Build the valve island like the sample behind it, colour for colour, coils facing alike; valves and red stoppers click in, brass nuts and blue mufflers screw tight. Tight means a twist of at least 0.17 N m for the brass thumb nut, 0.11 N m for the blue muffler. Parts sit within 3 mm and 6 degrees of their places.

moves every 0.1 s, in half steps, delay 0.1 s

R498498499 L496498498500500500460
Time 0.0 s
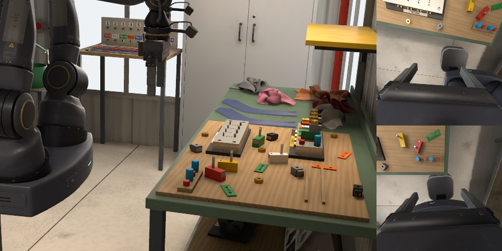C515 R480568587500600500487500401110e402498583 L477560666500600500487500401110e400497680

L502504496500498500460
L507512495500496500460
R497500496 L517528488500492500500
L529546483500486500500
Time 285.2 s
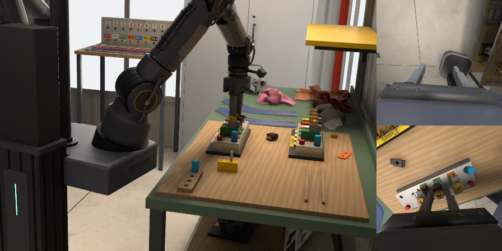C515 R541607687500600500457500410033e516508625 L370597746499600500596501473070e349497682

R498498499500382500500
R498498499500382500500e515512488
R498498499501382498500
R499500497500384500500
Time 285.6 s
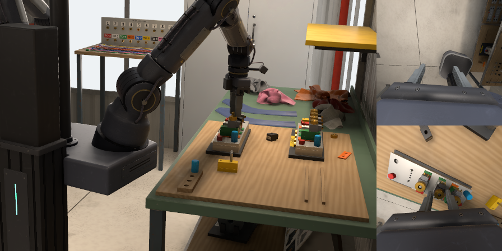C515 R541607687499600500539500408033e518510622 L370597746499600500596501473070e349497682

R499500497500380500500
R501500498500382500500e518516487
R501498498501382498500
R498498499501382498500
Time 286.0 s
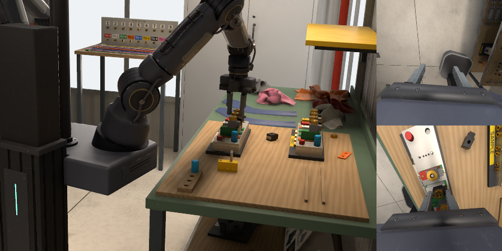C515 R541607686500600500595500469033e521512620 L370597746499600500596501473070e349497682

R498498499500382500500e518518487
R499500497500382500500
R499500497500384500500
R498498499501380498500e521522486
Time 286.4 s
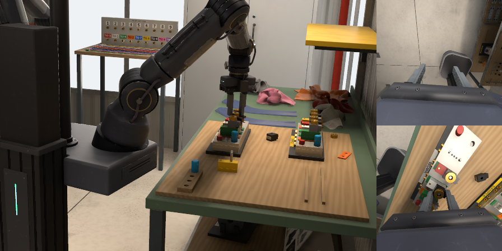C515 R541607686499600500591500541033e525516617 L370597746499600500596501473070e349497682

R498498499501386498500
R499500497500410500500
R498500499500434500483
R498498499500464500500
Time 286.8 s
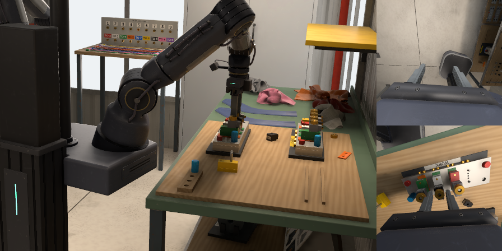C515 R541607686500600500536500593033e528520614 L370597746499600500596501473070e349497682

hold
hold
hold
hold
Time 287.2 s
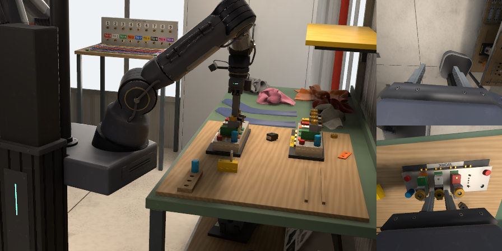C515 R541607686499600500520500598024e529521614 L370597746499600500596501473070e349497682

R498498499500504500500
R498500499500522500500
R499500497500546500500
R499500497500578500500e490488506
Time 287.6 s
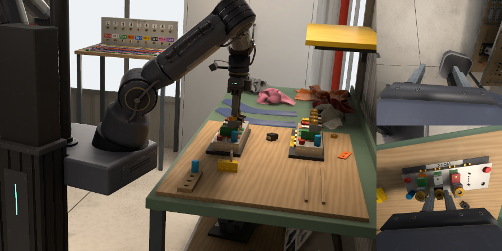C515 R541607686499600500531500595024e529520614 L370597746499600500596501473070e349497682

R498500499500602500500
R498500499500616500500
R498500499500618500500
R500500500500618500500e485484512
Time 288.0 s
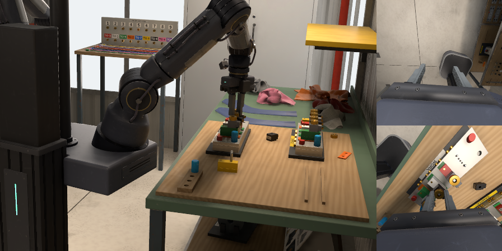C515 R541607686499600500586501550024e525517616 L370597746499600500596501473070e349497682

R500500500500616500500
R501500498500620500500
R499500497498618499500
R499500497498616499500e488488510
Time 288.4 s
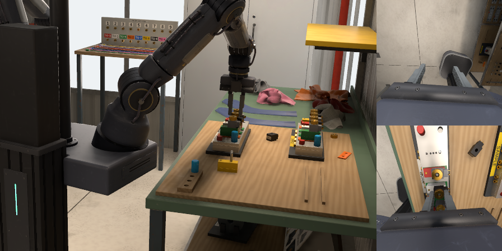C515 R541607686499600500595501469024e522513619 L370597746499600500596501473070e349497682

R499500497498620499500
R499500497500618500500
R501500498500620500500
R501500498498618499500
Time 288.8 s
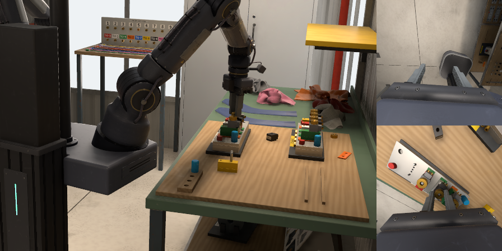C515 R541607687499600501539501408024e519510622 L370597746499600500596501473070e349497682

R502500496498618499500e491494509
R500500496500620500500
R500500496500614500500
R499498497500594500500
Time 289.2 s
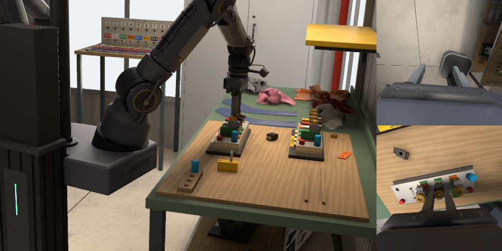C515 R541607686500600501458500409024e516508624 L370597746499600500596501473070e349497682

R498498499500568500500
R498498499500536500500
R498498499500514500500
hold
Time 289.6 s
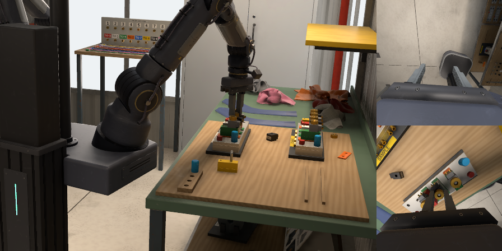C515 R541607686500600500426500433023e514507625 L370597746499600500596501473070e349497682

hold
R499498497500524500500
R499498497500548500500
R498498499500578500500
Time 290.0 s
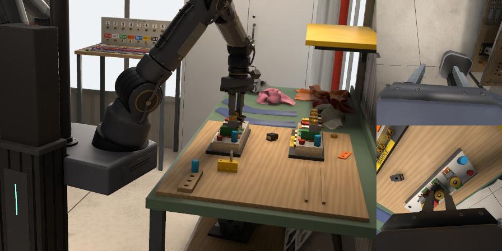C515 R541607686500600500419500441024e514507626 L370597746499600500596501473070e349497682

R498498499500596500500e496498507
R501498498500588500500
R501498498500566500500
R499498497500542500504
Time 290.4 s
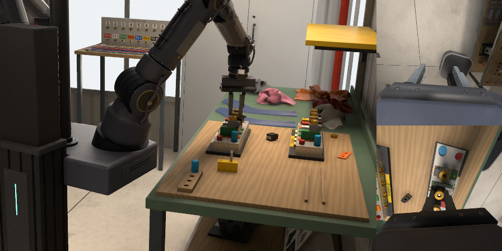C515 R541607686500600500400500491023e513506627 L370597746499600500596501473070e349497682

R500498500500528500500
R501498498500516500500
hold
hold
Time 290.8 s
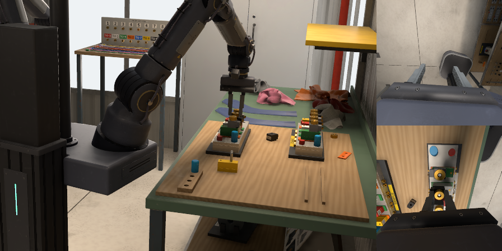C515 R541607686499600500401499512024e513506628 L370597746499600500596501473070e349497682

hold
hold
R501500498501502498510
R501500498501502498509
R496498498500500500500
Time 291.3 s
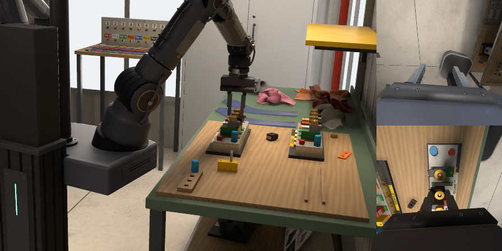C515 R542607686500600500401500513034e513506627 L370597746499600500596501473070e349497682

hold
R498498499
hold
hold
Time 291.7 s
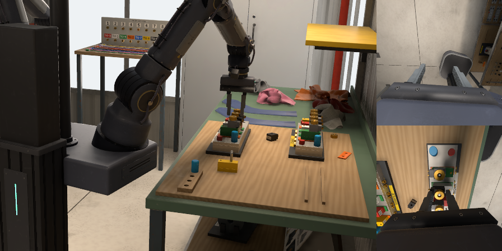C515 R541607686500600500401500513033e512506627 L370597746499600500596501473070e349497682

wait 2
R499490497
R499478497
R498462499
R498454499
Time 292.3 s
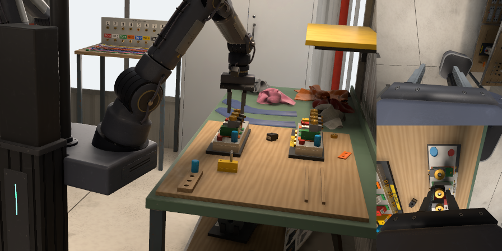C515 R541605686500600500401500513033e512505627 L370597746499600500596501473070e349497682

R498462499
R501478498
hold
R499498497
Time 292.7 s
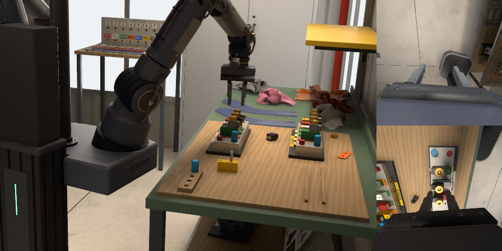C515 R541598686500600500401500513033e509503625 L370597746499600500596501473070e349497682

R499498497
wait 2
B506502497
B517507492
B530512486
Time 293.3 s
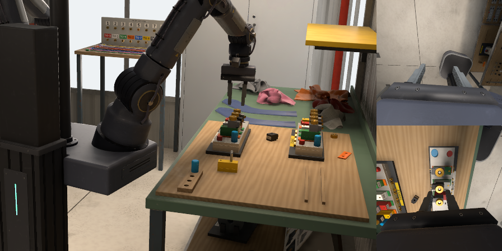C515 R541598686500600500401500513033e509503625 L370597746499600500596501473070e349497683

L499502506498500499500 B541516481
B550518477
B556521474
B561523472
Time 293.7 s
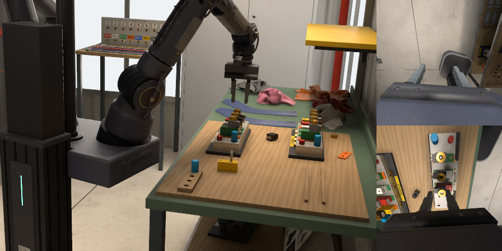C515 R545598695500600500402500517033e510503637 L376597762500600500595501468070e354497703

L500500500 B563523470
B561522471
B557521473
B550519477
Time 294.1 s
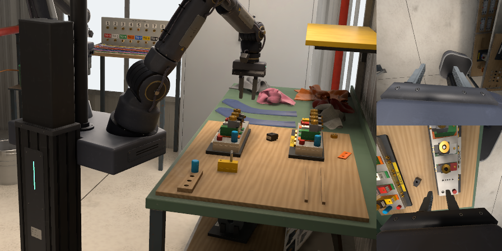C515 R554598713500600500404500526033e514503656 L393597795500600500592500460070e363497735

B540515481
B531512485
B518507491
hold
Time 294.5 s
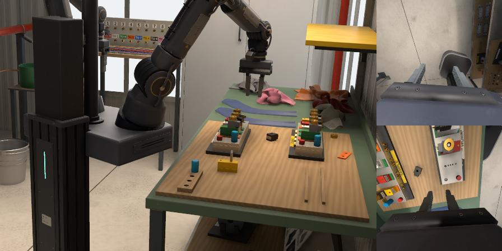C515 R560598722500600500405500532033e517503669 L403597813500600500589500455070e371497756

hold
hold
hold
hold
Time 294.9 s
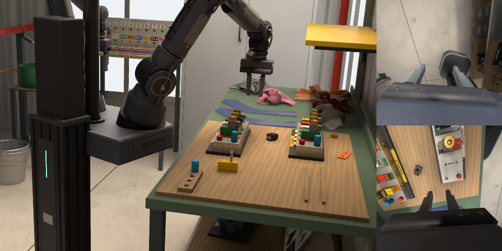C515 R561598723500600500405500533033e517503670 L405597816500600500589500454070e372497758

hold
hold
R499488497
R503478495
